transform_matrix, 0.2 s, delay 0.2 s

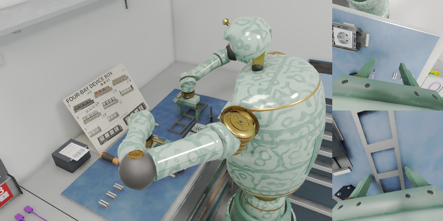R 464 -203 24, 0 0 -100, 100 -4 0, 92. L 381 288 126, 0 0 -100, 2 100 0, 67. Base. Camera -121 884 904, 46 -69 -56, -86 -51 -8
right matrix: 0.040 0.999 -0.001 0.464 0.999 -0.040 -0.003 -0.203 -0.003 -0.001 -1.000 0.024; gripper: 0.092
left matrix: -1.000 0.016 -0.003 0.381 0.016 1.000 0.000 0.288 0.003 0.000 -1.000 0.126; gripper: 0.067
base: 0.000 0.000 0.000

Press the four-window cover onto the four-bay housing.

right matrix: 0.040 0.999 0.000 0.465 0.999 -0.040 -0.003 -0.204 -0.003 0.001 -1.000 0.024
left matrix: -1.000 0.015 -0.003 0.381 0.015 1.000 0.000 0.288 0.003 0.000 -1.000 0.126
